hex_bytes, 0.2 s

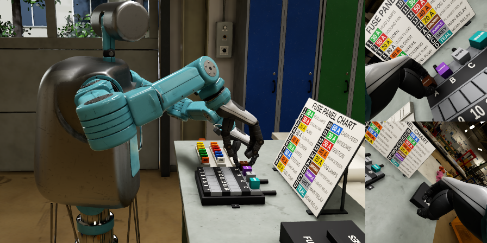R 144 314 967, 0 100 0, 100 0 7, 27, tips 15 26 124, 21 68 126, 4 68 125. L 223 494 1383, 2 100 0, -100 2 -6, 26, tips 15 -27 124, 20 -67 125, 5 -68 125. Base. Camera 559, 0 24 97, 100 -1 0

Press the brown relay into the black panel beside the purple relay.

800800800800800800B828008008008008008008008008007FF7FD7DB800800800B4D8018178038027EB8027FF7ED800800800800
